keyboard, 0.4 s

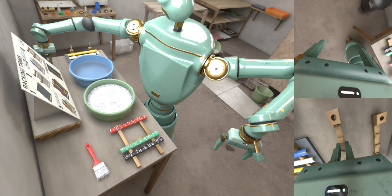R -559 689 925, 0 100 -1, -86 -1 -51, 15. L 444 584 314, -1 100 -1, -96 0 29, 110. Base. Camera 1520, 11 70 70, 99 -15 0

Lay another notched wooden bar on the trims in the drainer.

R> d21 r66 w17 x15
